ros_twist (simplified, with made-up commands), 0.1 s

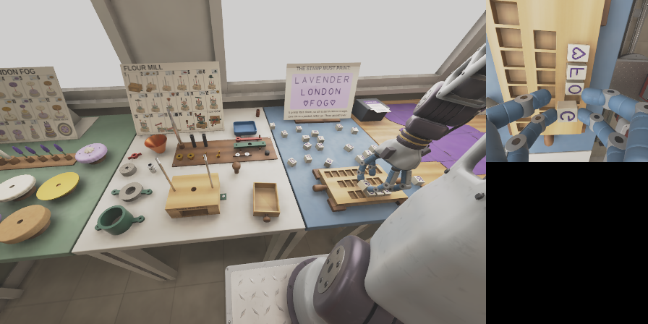R 579 -254 70, -9 12 -99, -99 -8 8, 33, tips 18 -25 131, 18 24 131, -18 20 147, -18 -20 147. Base. Camera 322 182 489, 67 -7 -73, -10 -99 0

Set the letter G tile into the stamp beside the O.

twist: {linear: {x: -0.021, y: 0.010, z: -0.004}, angular: {x: 0.07, y: 0.07, z: -0.13}}
gripper: {position: 0.033}
thumb: {thumb_x: 0.000, thumb_y: 0.000, thumb_z: 0.000}
index: {index_x: 0.000, index_y: 0.000, index_z: 0.000}
middle: {middle_x: 0.000, middle_y: 0.000, middle_z: 0.000}
ring: {ring_x: 0.000, ring_y: 0.000, ring_z: 0.000}
cmd_vel: {linear: {x: 0.000, y: 0.000}, angular: {z: 0.00}}
